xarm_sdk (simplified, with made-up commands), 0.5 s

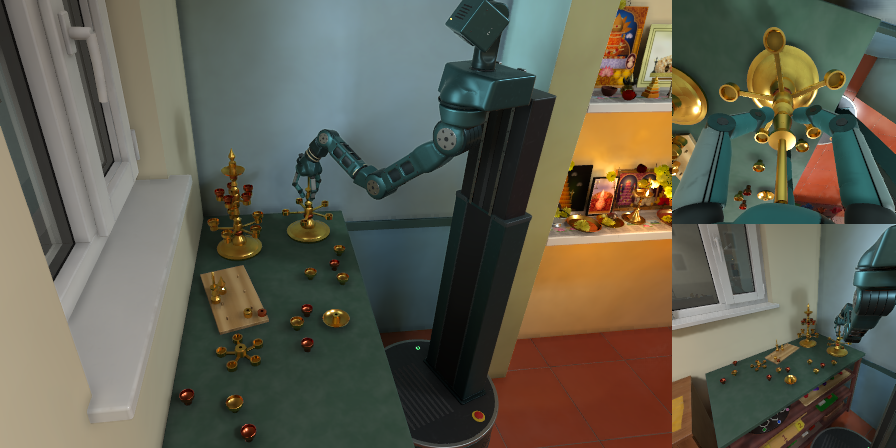R 295 -510 167, 0 0 -100, -80 60 0, 26, tips 0 -23 152, 18 10 152, -18 11 152. Base. Camera 980 967 1019, -41 -75 -51, -89 46 3
arm.set_servo_cartesian([295.1, -510.2, 167.4, 179.8, 0.0, -126.6])
arm.set_gripper_position(152)
arm.move_thumb(0.0, -22.6, 152.4)
arm.move_index(18.0, 10.4, 151.6)
arm.move_middle(-18.3, 10.5, 152.2)
base.move(0.0, 0.0, 0.0)

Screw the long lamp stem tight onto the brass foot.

arm.set_servo_cartesian([296.3, -510.4, 168.0, 179.6, 0.2, -67.3])
arm.set_gripper_position(128)
arm.move_thumb(0.0, -18.4, 152.4)
arm.move_index(16.3, 9.2, 152.6)
arm.move_middle(-15.7, 9.4, 152.3)
base.move(0.1, 0.0, 0.0)
